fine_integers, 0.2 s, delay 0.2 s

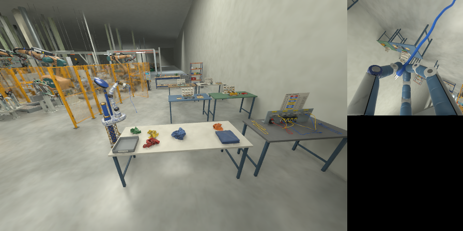R 431 3 658, 84 1 -54, -9 99 -13, 6, tips 0 -15 145, 7 6 144, -5 7 143. Base. Camera -73 -2766 1149, 46 78 -43, 85 -52 -4
43079,329,65777,-1708,21320,-863,607,0,-1537,14544,655,607,14382,-499,726,14270,0,0,0

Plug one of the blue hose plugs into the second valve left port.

43128,337,65761,-1714,21325,-862,0,0,230,13565,-664,-491,13364,497,-203,13559,-12872,-531,1411
